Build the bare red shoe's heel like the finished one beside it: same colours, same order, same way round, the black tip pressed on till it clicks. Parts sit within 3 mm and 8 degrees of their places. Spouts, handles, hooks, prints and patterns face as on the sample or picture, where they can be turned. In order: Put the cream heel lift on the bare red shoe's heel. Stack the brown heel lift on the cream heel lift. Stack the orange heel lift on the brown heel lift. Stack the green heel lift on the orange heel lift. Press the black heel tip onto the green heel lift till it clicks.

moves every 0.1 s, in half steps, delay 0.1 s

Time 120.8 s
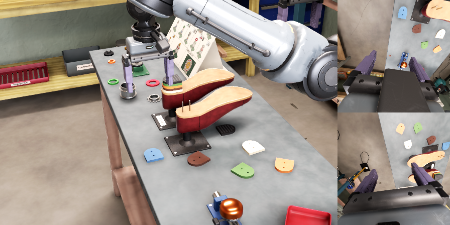C531 R586619560500600500404500471094e653523519 L480634507500600500596500529094e490548436

hold
B501500503
B503499512
B506498525
B509497537
B511496548
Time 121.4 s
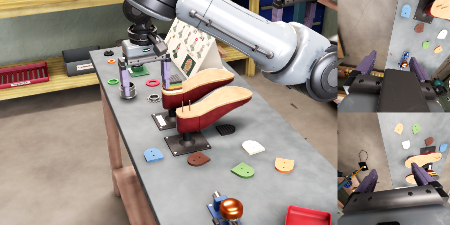C531 R580619560500600500406500466094e651523522 L477634502500600500594500534094e491548432

B513496557
B515495564
B517495570
B518495574
B518495575
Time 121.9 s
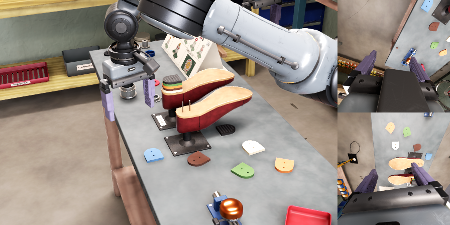C531 R555619555500600500417500444094e634523534 L469634474500600500583500556094e498548410

B518495575
B518495572
B516495568
B514495561
B512496553
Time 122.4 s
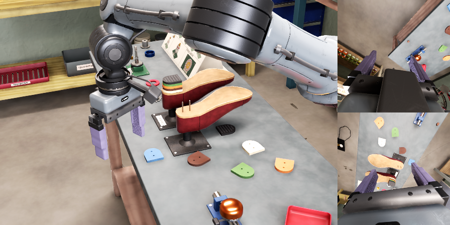C531 R528619542500600500435500424094e609523543 L467634441500600500565500576094e513548387

B511497543
B508498531
B505498519
B501499508
hold
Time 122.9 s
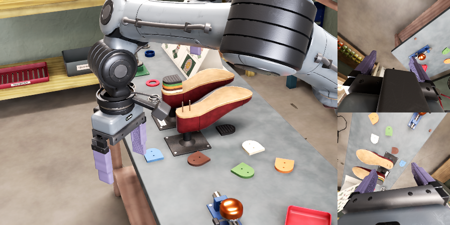C531 R517619534500600500445500416094e595523546 L470634425500600500555500584094e524548377

hold
hold
hold
hold
R509514502
R520532502500502500500
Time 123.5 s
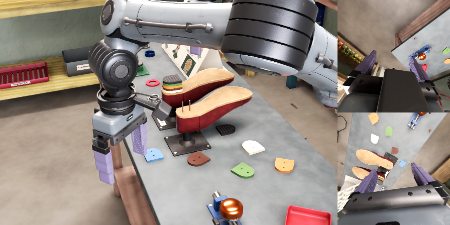C531 R518619534500600500445500416094e595523546 L470634425500600500555500584094e524548377

R533558505499518498500
R542578508497536497478
R542578508495558497500
R535566504494578495500e488538572
R530556503493586496500e489548581
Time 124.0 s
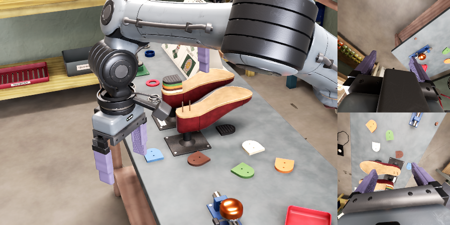C531 R526635535501600498425500434094e594527555 L470634425500600500555500584094e524548377

R526552503493586498500
R524548503493586498500
R524548503491586498500
R523548506492586500500
R522548504492586502500
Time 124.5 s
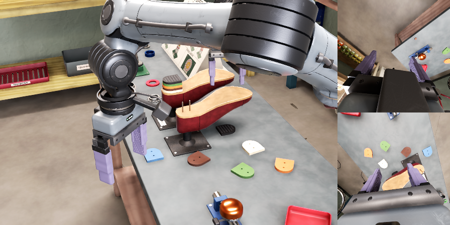C531 R534650536499599490401500510072e592540575 L470634425500600500555500584094e524548377

R522550504493586504500e509538545
R520550504493586506500e509536537
R521548506495586506500e503538532
R521548508495588506500e497538526
R521548508496588507500e490534516
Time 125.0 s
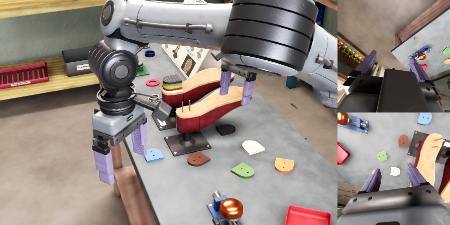C531 R540664538486598490440500580072e594551587 L470634425500600500555500584094e524548377

R522548510498586509500e481534506
R522548510500586508500e469534495
R522548510500586508500e460536485
R522550512502588508500e450536473
R525550513504588507500e443540463
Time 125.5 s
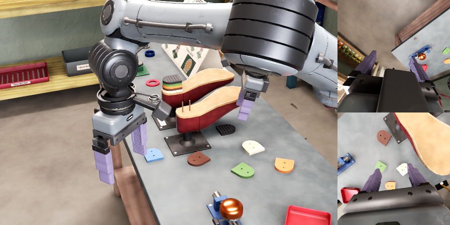C531 R546677541475597505519500598072e588561588 L470634425500600500555500584094e524548377

R527552513504586507500e441546457
R531558512506584507500e441556455
R536572514506574505500e448570459
R538584514506560505500e464582477
R531576514502534501500e489586505
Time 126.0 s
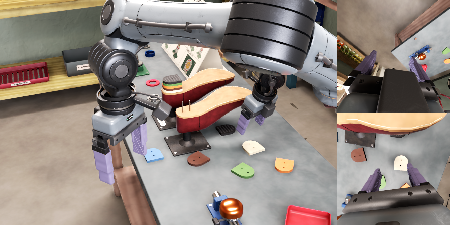C531 R554693545482595527583500556072e573576577 L470634425500600500555500584094e524548377

R521562513502512499500e503574516
R508538512
R501520504
hold
hold
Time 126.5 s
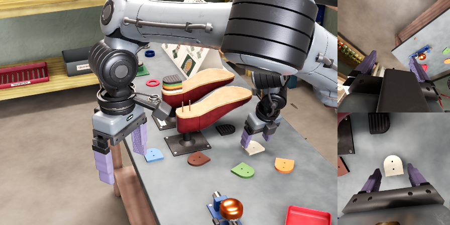C531 R558708548486594531591500542072e571591579 L470634425500600500555500584094e524548377

hold
R496514507e510522514
R491528513498502501500e518542524
R495530510e514536519 Le501500502
R496520507
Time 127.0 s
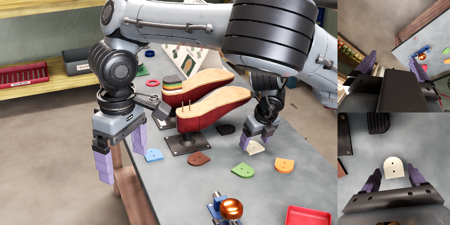C531 R557711549486594531591500541072e573596581 L470634425500600500555500584094e524549377

R495512504
hold
hold
R502500499500500500480
hold
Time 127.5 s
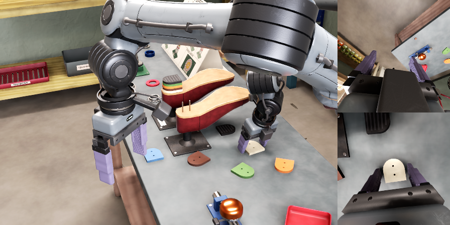C531 R556714550486594531591500541072e574598582 L470634425500600500555500584094e524548377

R500500500
hold
hold
hold
hold
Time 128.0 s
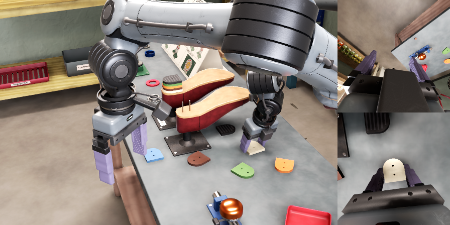C531 R557714550486594531591500541057e574598582 L470634425500600500555500584094e524548377

hold
R503486495500500500493
R503468491500498500504
R505442482500490500500
R503416476500480500500
R493402477502462499500
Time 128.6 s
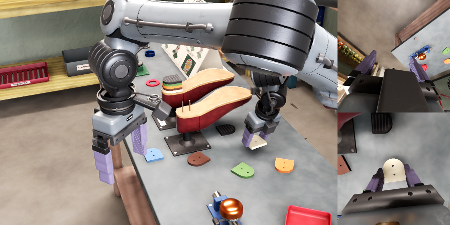C531 R558704547484594530589500546057e574594582 L470634425500600500555500584094e524548377

R480402481502444499500e520414511
R462408491500434500500e542416529
R444416502500430500500e562430546
R429428515500428500500e575446555
R421440522498428501500
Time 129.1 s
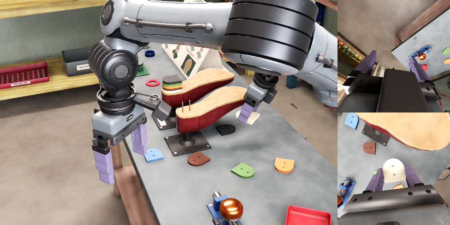C531 R548679544470594517549499587057e583572588 L470634425500600500555500584094e524548377

R414450526498428501500
R411460531500428500500
R408468536501432502500e525492513
R409474538501438502500
R415486538501458502500
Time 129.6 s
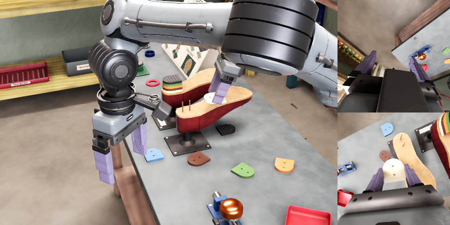C531 R523667552466594495486500599057e597567598 L470634425500600500555500584094e524548377

R426498533500478500500
R451514523
R473522514
R489518505501500502500
R496510501
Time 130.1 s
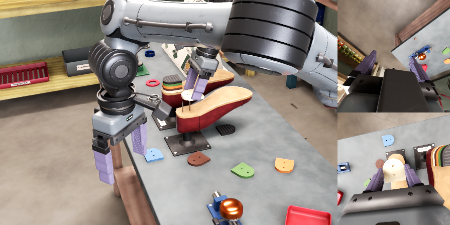C531 R509669558467594490471500596057e592570595 L470634425500600500555500584094e524548377

hold
hold
hold
R490502503
R483504505
R482510503
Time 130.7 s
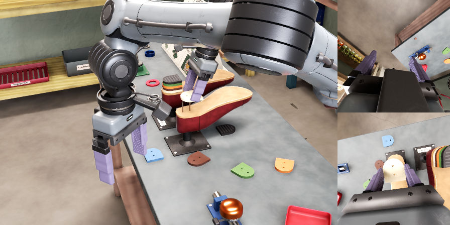C531 R508670559467594490471500596057e591571595 L470634425500600500555500584094e524548377

R490514501
R496514501
R498512501
R498512501
R500512500
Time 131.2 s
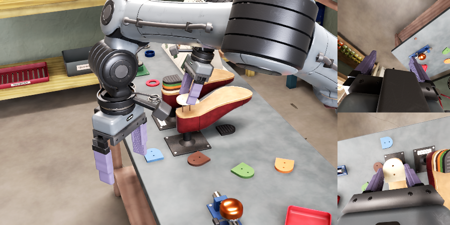C531 R505673559467594490471500596057e588573594 L470634425500600500555500584094e524548377

hold
R500502500
hold
hold
R500510500
R500520500
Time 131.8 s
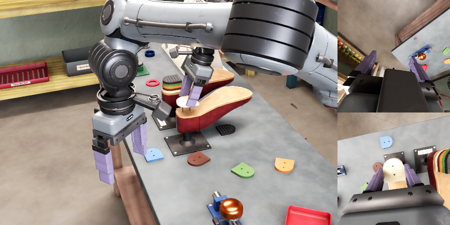C531 R505675559467594490471500596057e588574594 L470634425500600500555500584094e524548377

R500526500
R500528500
R502526499
R500518500500500500512e492504494
R500510500e494500495
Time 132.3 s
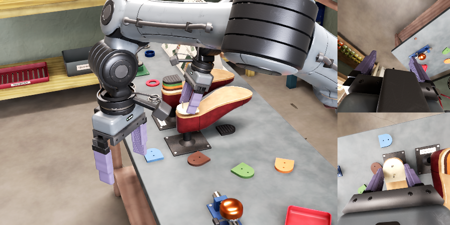C531 R505682559467594490471500596057e587578594 L470634425500600500555500584094e524548377

hold
hold
hold
hold
hold
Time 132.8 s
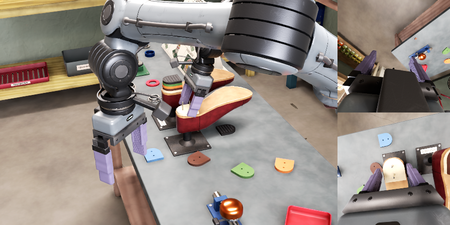C531 R505683559467594490471500596069e586578593 L470634425500600500555500584094e524548377

R500482500500500500507
R499462498500502500500
R503444491500510500500
R509440474500522500500
R517458451500540500500
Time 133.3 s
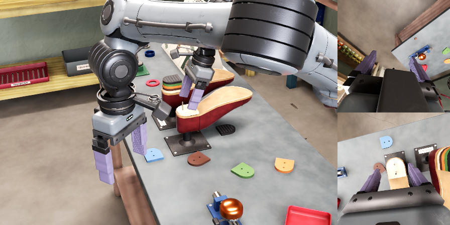C531 R506674558466594492476500597076e588574594 L470634425500600500555500584094e524548377

R525492430499554498500
R530526418499566498500e443510448
R530550418502576499500e424528429
R526572427500580500500e418552416
R519588440500580500500
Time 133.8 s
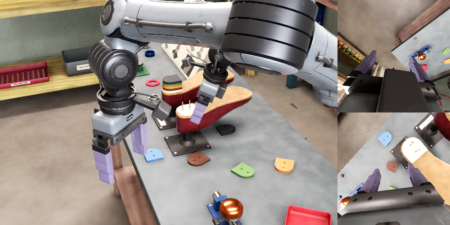C531 R513678538468594512535500594076e577575583 L470634425500600500555500584094e524548377

R510598466500572500500
R500602487500560500500
R493592506500536500500
R489570512500514500500
R491542513
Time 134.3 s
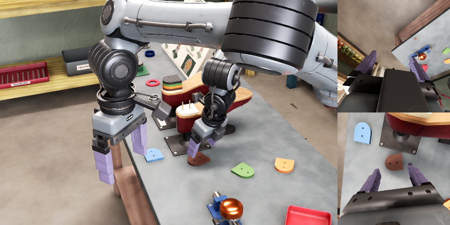C531 R514704533479594526577499564076e564596565 L470634425500600500555500584094e524548377

R495520506
hold
hold
R498500501
R498500501
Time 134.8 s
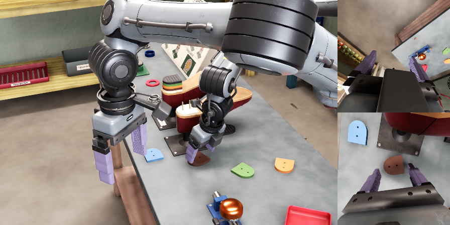C531 R513708534479594527577500564076e564600564 L470634425500600500555500584094e524548377

R500502500
R497512505
R492524509
R492526507
R493522506501500502500
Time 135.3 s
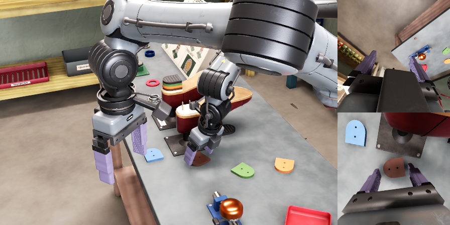C531 R512711535479594527577500564076e564602563 L470634425500600500555500584094e524548377

R497512505
hold
R500500500
R500500500500500500480
hold
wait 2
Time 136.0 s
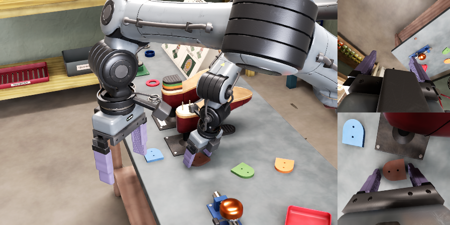C531 R511714536478594527577500564076e564604563 L470634425500600500555500584094e524548377

hold
hold
hold
R500500500500500500493
R500500500500500500504
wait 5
R503486495
R507466489
R513436488500504500500e498454507
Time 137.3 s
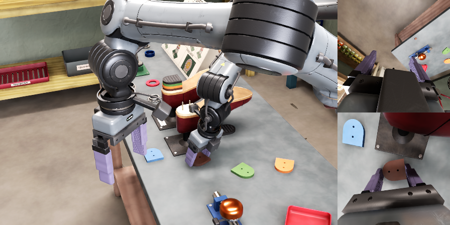C531 R512712535478594527577500564061e564603563 L470634425500600500555500584094e524548377

R517412487500512500500
R512398498500520500500
R504394513499526498500e501418498
R494400535499528498500e507398494
R485410553500528500500e512412498
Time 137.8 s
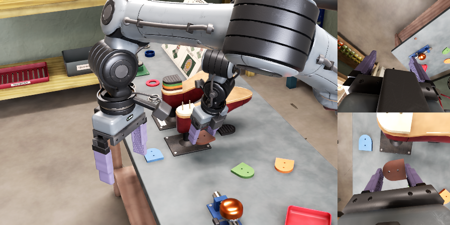C531 R515689534482594529585500553061e564587565 L470634425500600500555500584094e524548377

R481422568502528499500e518428503
R473430575502526499500e518442505
R468450574500518500500
R471470569500510500500
R481496549
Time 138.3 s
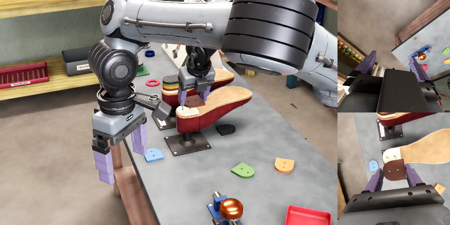C531 R508669552489594533595500531061e568569566 L470634425500600500555500584094e524548377

R489514526
R495518510
hold
R500502500
hold
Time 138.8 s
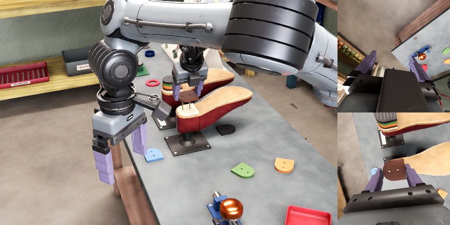C531 R505670560490594533596500530061e569571568 L470634425500600500555500584094e524548377

R500502500500502500500
hold
R500500500
hold
R500498500502498501500
R499498498506498500500
R499500498509500502500
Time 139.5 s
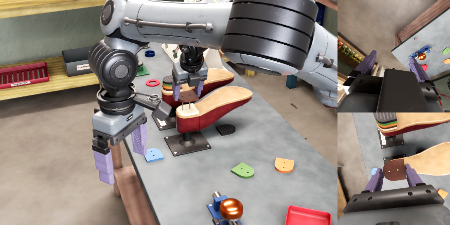C531 R505670560489593534596500529061e569571568 L470634425500600500555500584094e524548377

R499504498511500501500
R501506502508498500500
R500508500506498500500
R501508502502500501500
R500512500
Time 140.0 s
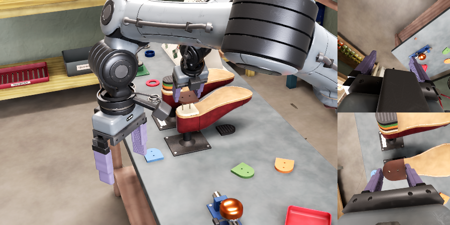C531 R505671559488590541595499530061e566572564 L470634425500600500555500584094e524548377

R500512500
R500512500
hold
R500502500
hold
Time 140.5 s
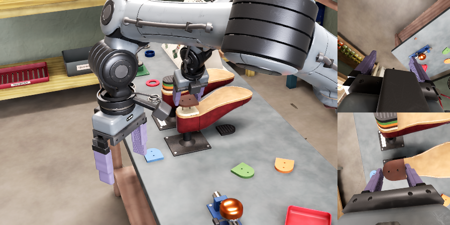C531 R505674559488590541595499530061e566574564 L470634425500600500555500584094e524548377

hold
R500512500
R500524500
R500528500
R500524500500500500512
R500514500
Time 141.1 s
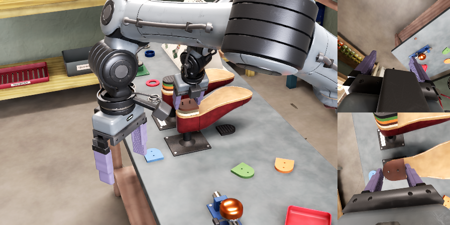C531 R505678559488590541595499530061e565576564 L470634425500600500555500584094e524548377

hold
hold
hold
hold
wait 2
R502484499
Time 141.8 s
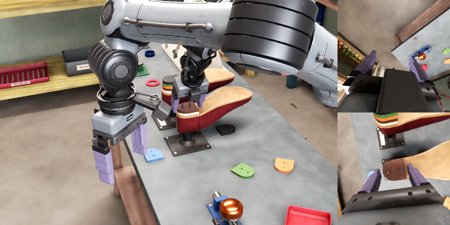C531 R505680559488590541595499530073e565578564 L470634425500600500555500584094e524548377

R505468496
R517458493500502500500
R535462483498504499496e516460510
R562482471493510498500e517456507
R588506459489518497500e518474520
